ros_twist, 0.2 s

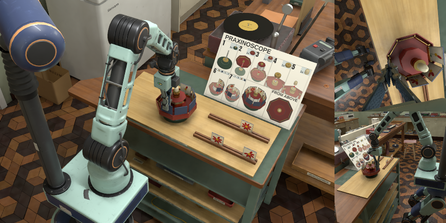R 458 48 922, 1 0 -100, 100 0 1, 2. Base. Camera -506 -549 1996, 61 38 -70, 53 -85 0

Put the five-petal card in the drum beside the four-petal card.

twist: {linear: {x: -0.001, y: -0.001, z: -0.025}, angular: {x: 0.00, y: 0.00, z: 0.00}}
gripper: {position: 0.000}
cmd_vel: {linear: {x: 0.000, y: 0.000}, angular: {z: 0.00}}
